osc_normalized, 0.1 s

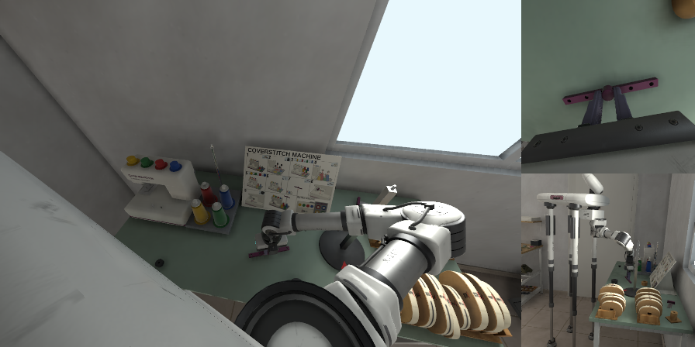R 491 135 762, -1 1 -100, 62 -78 -2, 21. Base. Head 29 46. Camera 241 39 1481, 61 33 -72, 48 -88 0

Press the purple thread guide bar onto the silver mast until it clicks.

[-0.001, 0.000, 0.066, 0.000, 0.000, 0.000, 0.84, 0.000, 0.000, 0.000, 0.000, 0.000]
